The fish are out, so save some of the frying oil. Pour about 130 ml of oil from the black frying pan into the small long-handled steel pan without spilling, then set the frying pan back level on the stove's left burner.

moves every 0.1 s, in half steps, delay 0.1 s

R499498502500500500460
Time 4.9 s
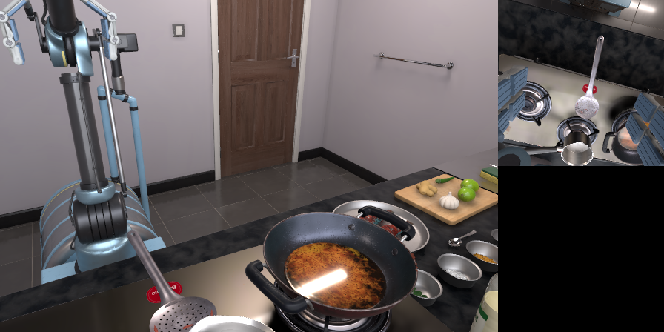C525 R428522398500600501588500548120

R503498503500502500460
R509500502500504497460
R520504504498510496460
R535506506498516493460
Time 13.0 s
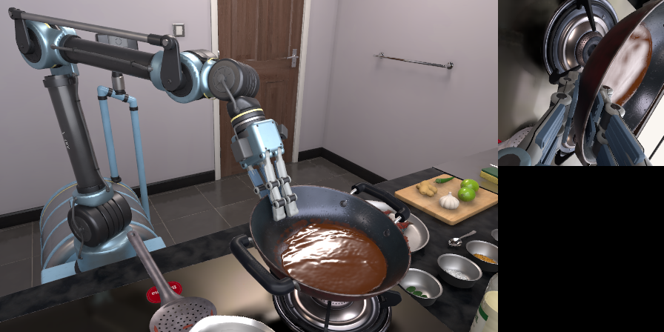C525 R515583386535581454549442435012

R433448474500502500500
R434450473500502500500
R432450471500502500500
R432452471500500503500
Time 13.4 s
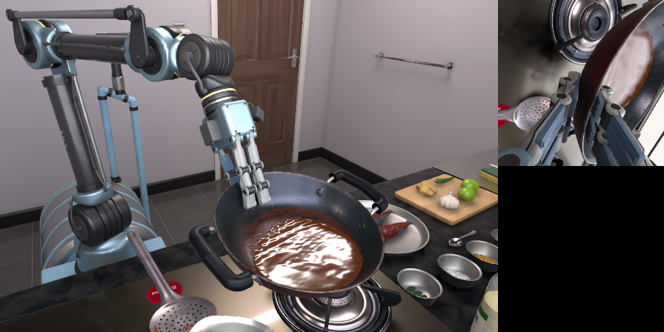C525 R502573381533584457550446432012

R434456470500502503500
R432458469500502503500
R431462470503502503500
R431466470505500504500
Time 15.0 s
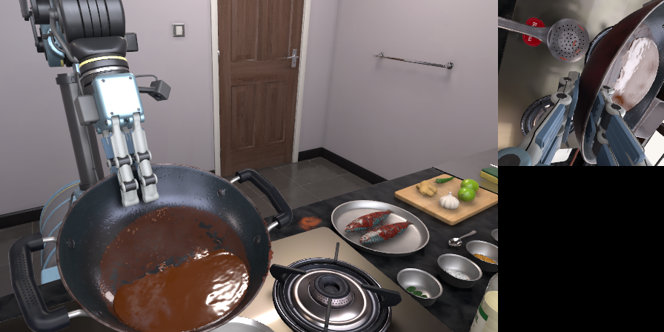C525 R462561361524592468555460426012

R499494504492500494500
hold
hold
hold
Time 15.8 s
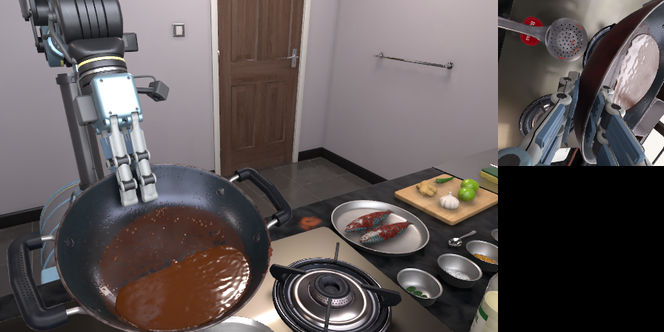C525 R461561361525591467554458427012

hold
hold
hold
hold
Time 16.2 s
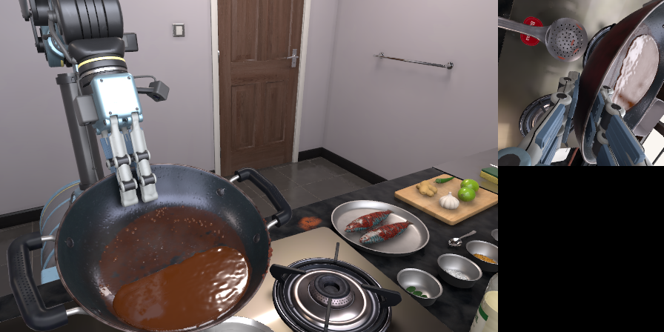C525 R461561361525591467554458427012

hold
hold
hold
hold
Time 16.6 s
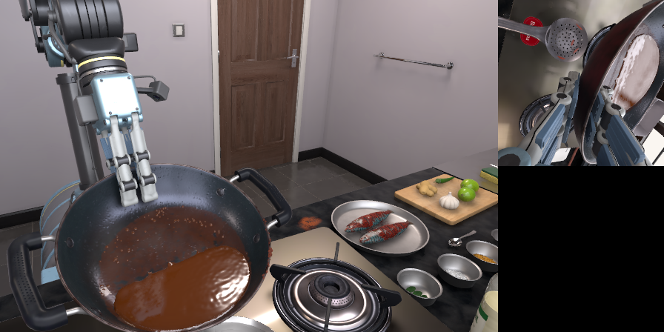C525 R461561361525591467554458427012

hold
hold
hold
hold
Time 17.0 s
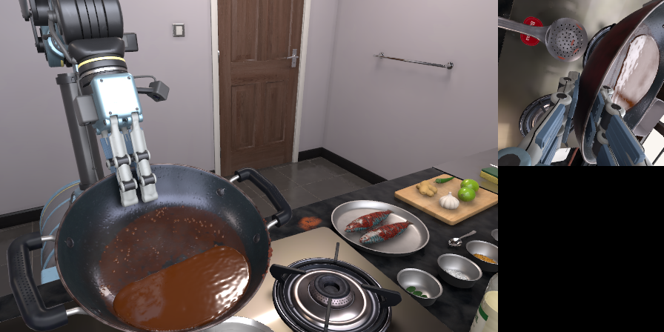C525 R461561361525591467554458427012

hold
hold
hold
hold
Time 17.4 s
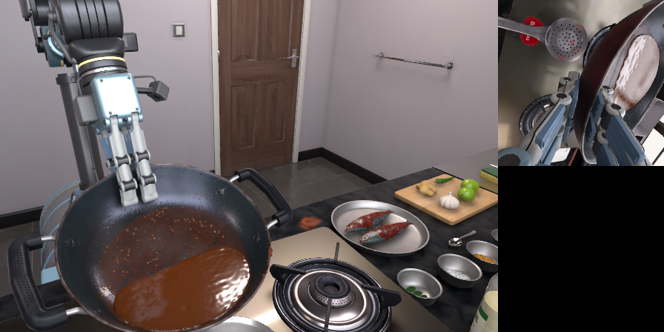C525 R461561361525591467554458427012

hold
R500488503497500497500
R502484501498500499500
R503482500500500500500
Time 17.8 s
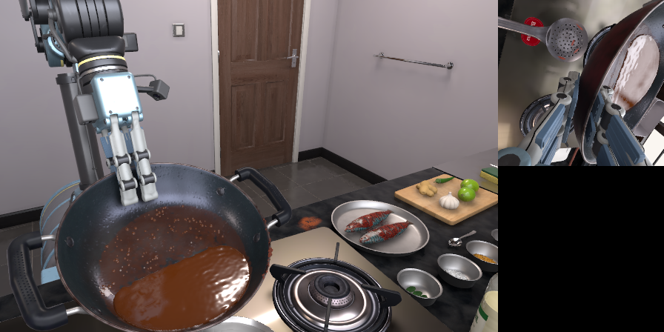C525 R462560361524591468554460427012

R503484500502500501500
R503486500503500503500
R506486500503500503500
R506486500503500503500
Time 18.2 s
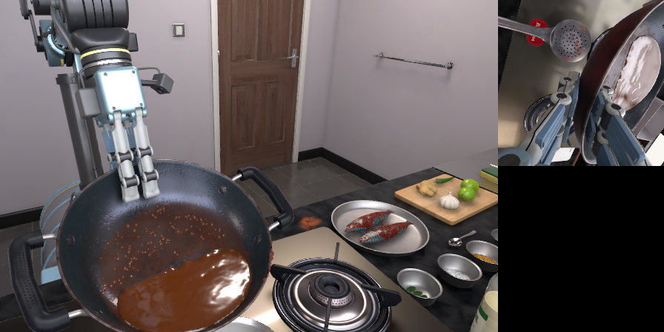C525 R462559361520594473556466425012

R504486498503500503500
R503484497504500501500
R504482498504500501500
R505482497502500501500
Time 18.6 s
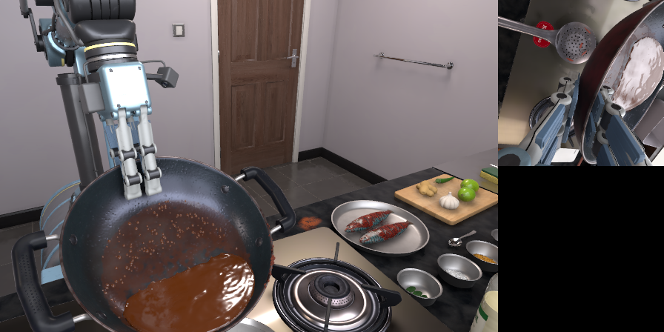C525 R464557360516596479558474423012

R504482498500500500500
R501484498498500499500
R501486498498500499500
R501488498498500499500
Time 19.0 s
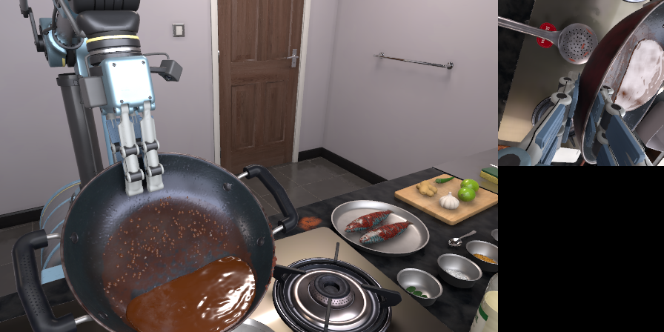C525 R465555359513598483558478422012

R501488498498500499500
R500486500498500499500
R500486500498500499500
R501486498498500499500
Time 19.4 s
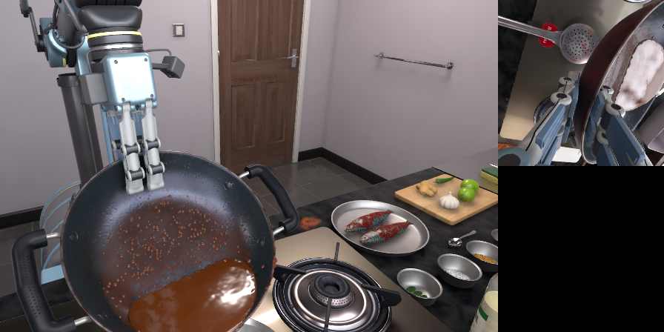C525 R465554358511598486559482421012

R501488498498500499500
R501488498498500499500
R500488500498500499500
R501486498498500499500
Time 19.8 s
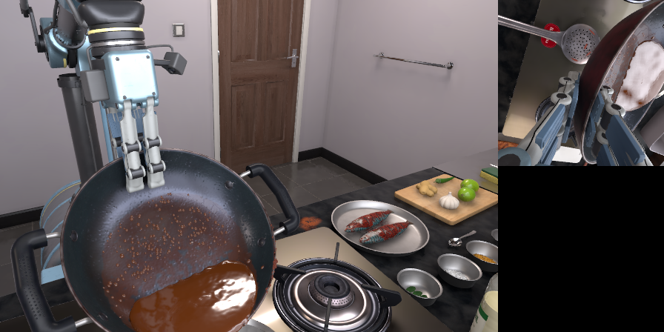C525 R466553358509599488559485421012

R503486500498500499500
R503488500498500499500
R500488500498500499500
R500490500
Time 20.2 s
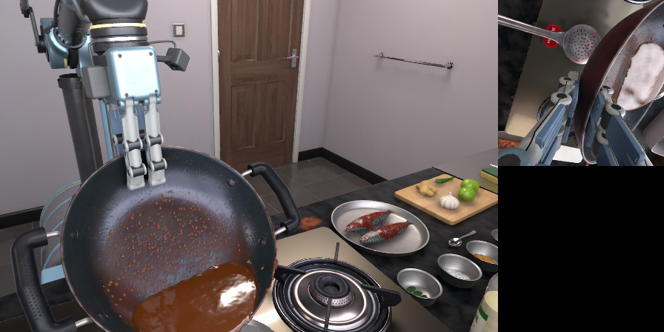C525 R466551357508599490559487420012

hold
hold
hold
hold
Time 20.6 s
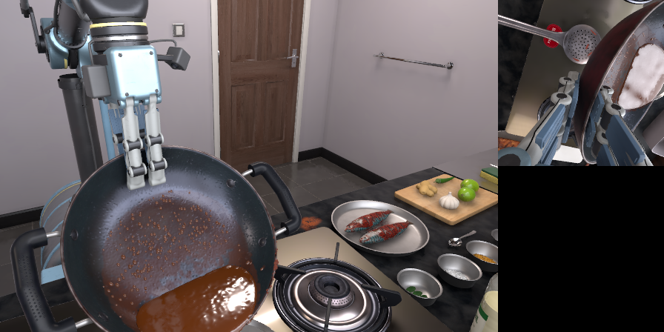C525 R466551357507599491559488420012

hold
hold
hold
hold
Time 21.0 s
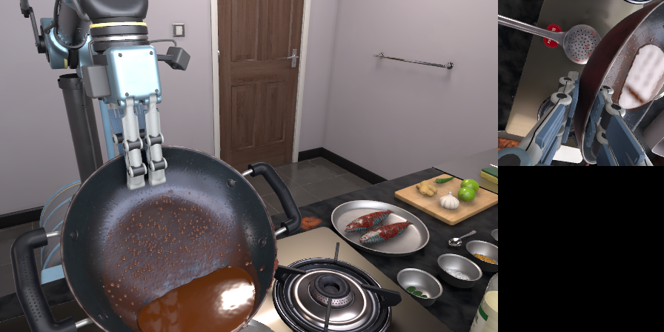C525 R466551357507599491559488420012

hold
hold
R499490502496500499500
R499486502497500500500
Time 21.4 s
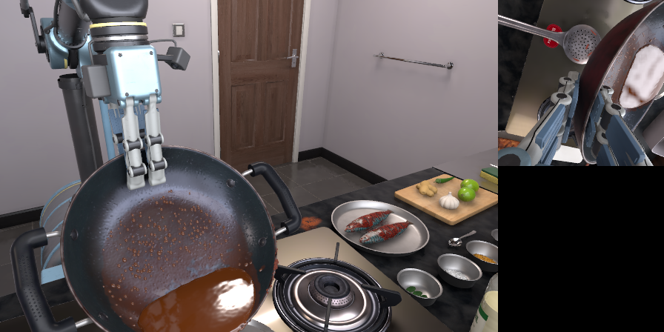C525 R466551357507599491559488420012

R502486501498500499500
R502486501498500499500
R500490503500500500500
R499492504503500503500
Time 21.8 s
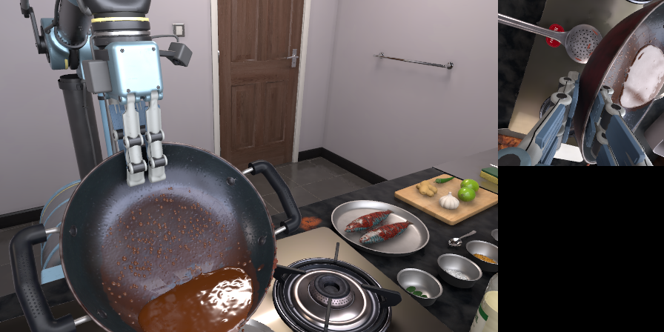C525 R466550357505600493559491420012

R498492506503500503500
R496492505503500503500
R496492505503500503500
R497494503505500504500
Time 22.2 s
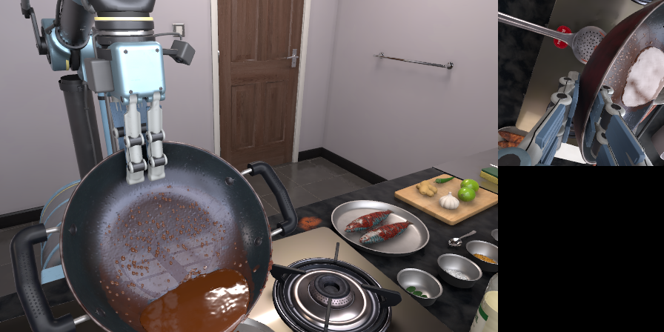C525 R466549357501600498560498420012

R499494504505500504500
R500496503506500505500
R500496500506500505500
R500498500508500506500
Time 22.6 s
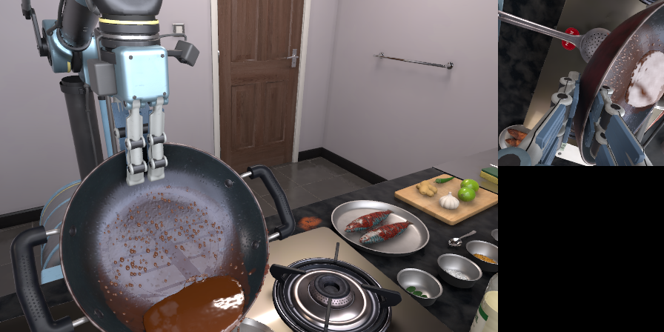C525 R466550358495600505559507420011

R500496500505500504500
R503498497502500501500
R501494498
R501490498500500500500
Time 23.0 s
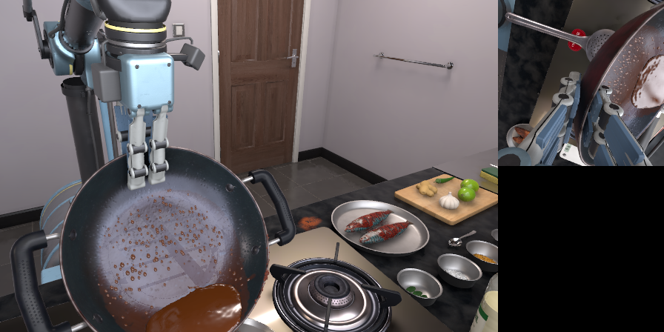C525 R467551357491599510559513420009

R501486498500500500500
R503488497500500500500
R501488498500500500500
R501488498500500500500
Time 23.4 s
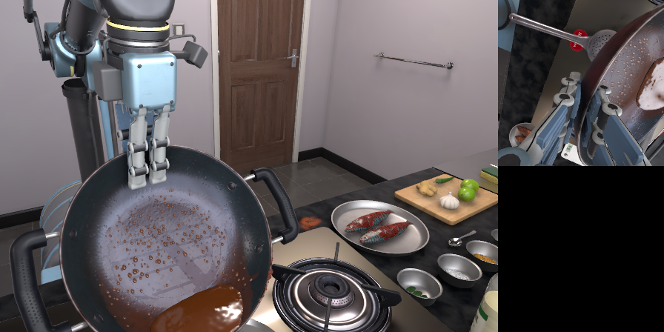C525 R467549356489599512559516421008

R501488498500500500500
R503488497500500500500
R504488495500500500500
R504488498500500500500
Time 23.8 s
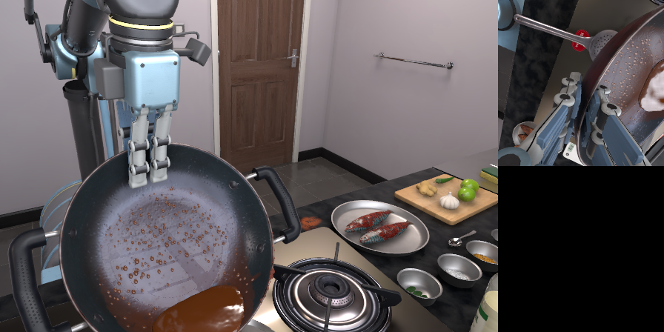C525 R468548355487598515558520421007

R503488500500500500500
R503488497500500500500
R503488497500500500500
R503488497500500500500
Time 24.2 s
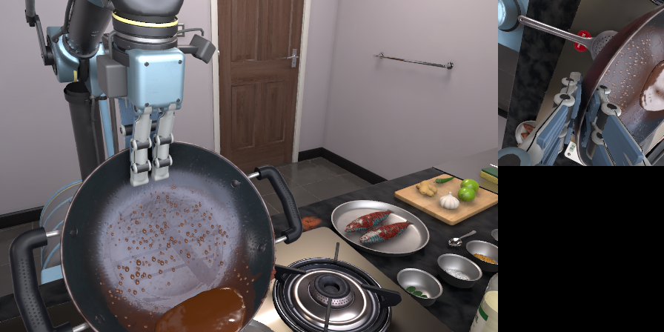C525 R469547354486597518558523422007

hold
hold
hold
hold
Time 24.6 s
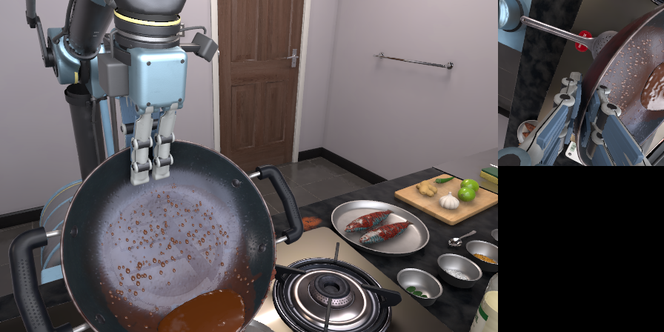C525 R469546354485597519558524422007

hold
hold
hold
hold
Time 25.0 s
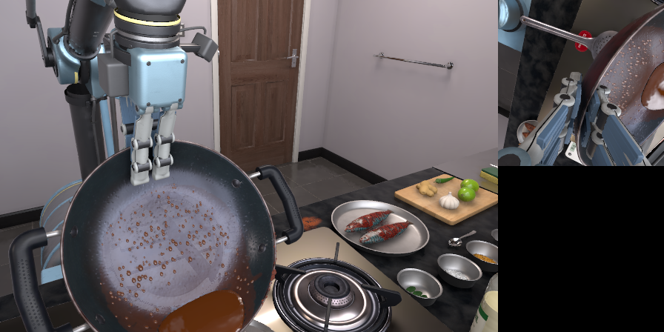C525 R469546354485597519558524422007

hold
hold
R495498506495500496500
R492504512491500492500
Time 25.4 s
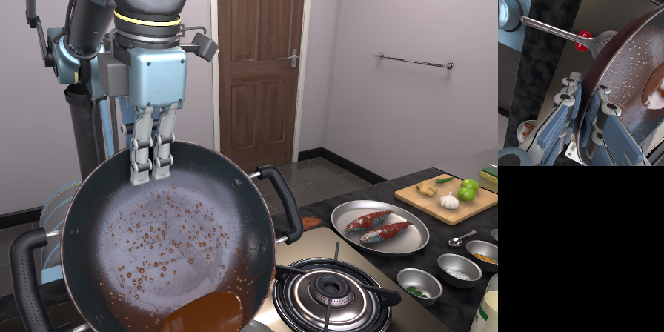C525 R469547354485597519558524422007

R487510518483500489500
R483516523479500485500
R480524527476500482500
R480528527474500481500
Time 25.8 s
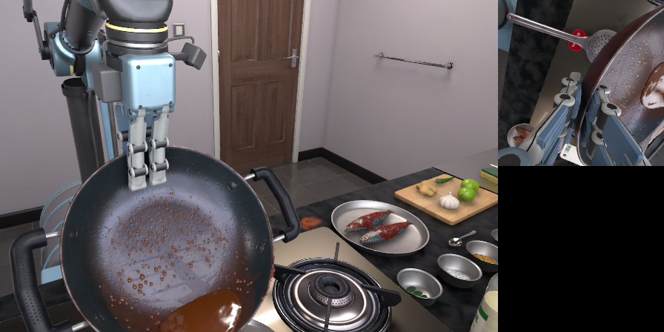C525 R466551357492599509559512420007

R482528524474500481500
R486524520477500483500
R489516517482500487500
R492510512487500491500
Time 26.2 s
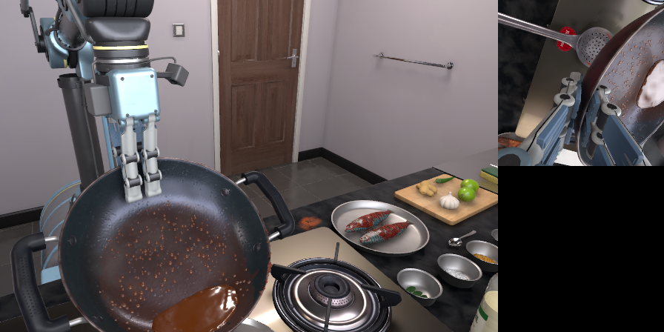C525 R463558361503600495560494420007

hold
hold
R500494503495500496500
hold
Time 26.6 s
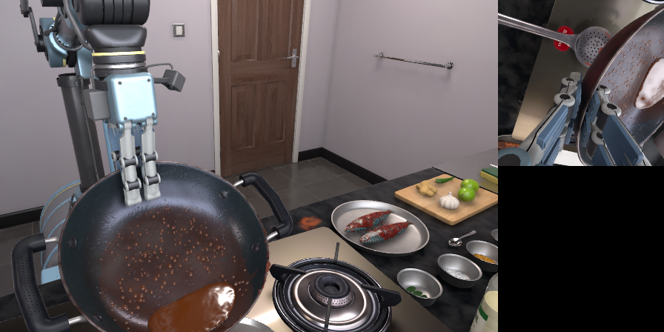C525 R463559362505600492559490420007

hold
R499492502
hold
hold
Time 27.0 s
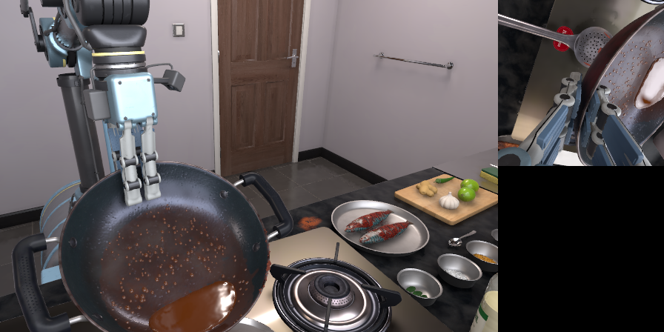C525 R463559362506599492559490420007

hold
hold
hold
hold
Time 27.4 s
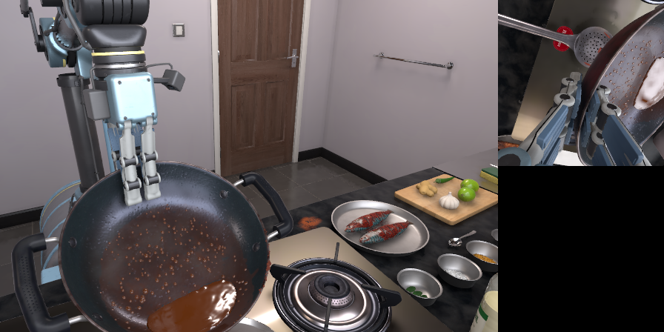C525 R463559362506599492559490420007

R500494503
R506492505
R513492509
R524490515493500496500
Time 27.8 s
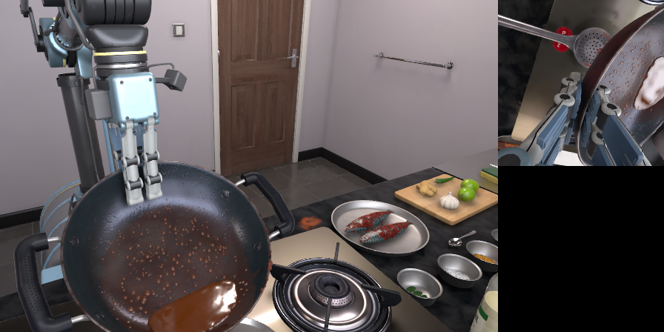C525 R464559362505599491559490420007

R537492521490500494500
R552494528487500491500
R562498535486500488500
R569504540483498486500
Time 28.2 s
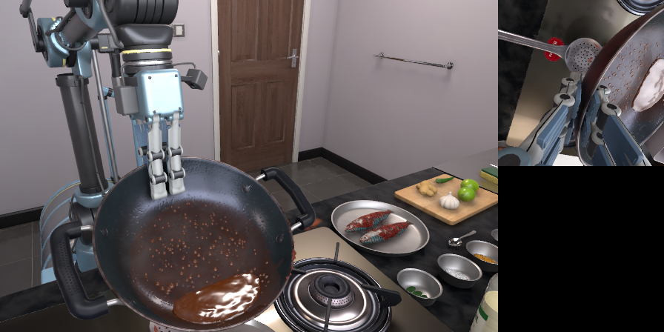C525 R472559367508599486559484421007

R570512541480498486500
R567520541479500485500
R566524540480500483500
R564528539479498482500
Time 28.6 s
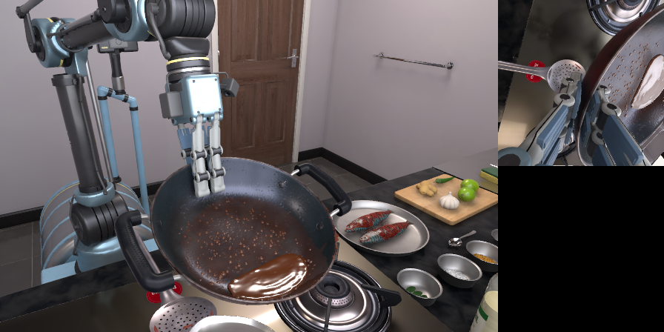C525 R487564374515596475557471423007

R563532537479498482500
R562534535480500483500
R564536533480500483500
R565540532480498483500
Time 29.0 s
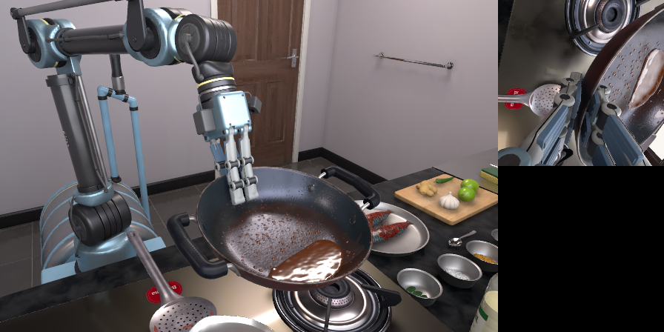C525 R500572381524590463553456428007

R564544533482498484500
R563544530486498488500
R562544529489500491500
R555544525
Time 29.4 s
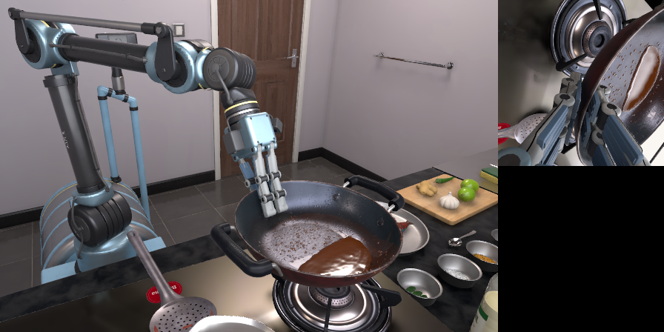C525 R513582387530584455550446433007

R543544523
R530542517
R522540514
R513536509
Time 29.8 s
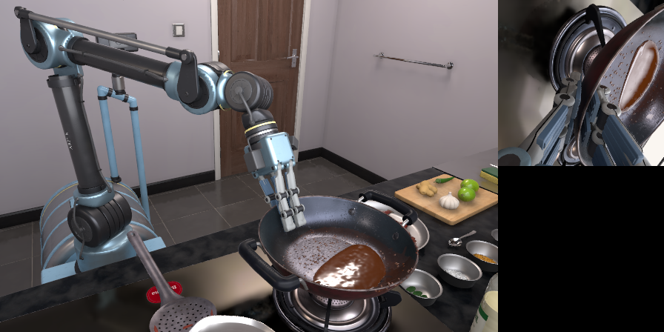C525 R522592390531584455550445433007

R506532508
R500526506
R499518504
R500508503
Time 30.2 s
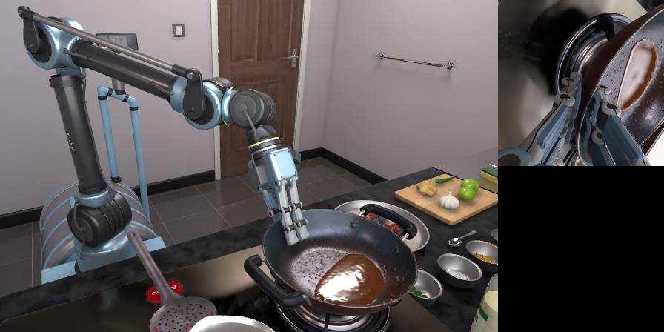C525 R523600391531584455550445433007

R500502503
hold
R497498503
hold
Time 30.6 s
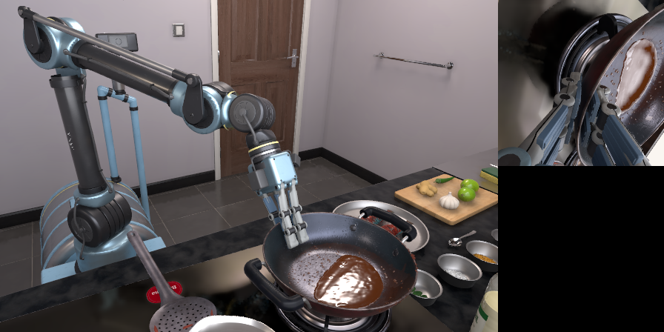C525 R524601391532583454549444433007

hold
hold
hold
hold
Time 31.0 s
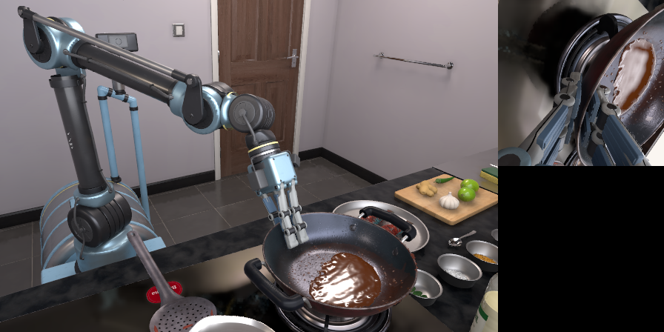C525 R524602391532583454549444434007

R497494503497500497500
hold
hold
hold
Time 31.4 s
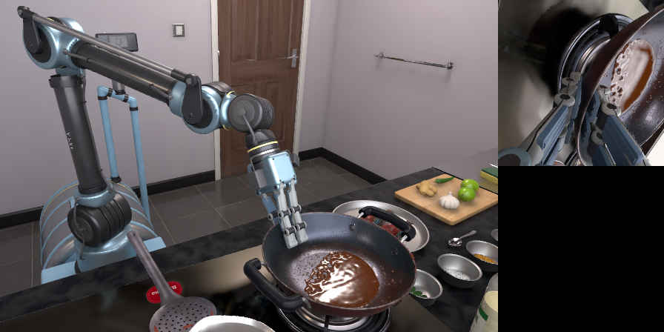C525 R523601391532583454550444433007

R502498501498500499528
hold
hold
R497498503
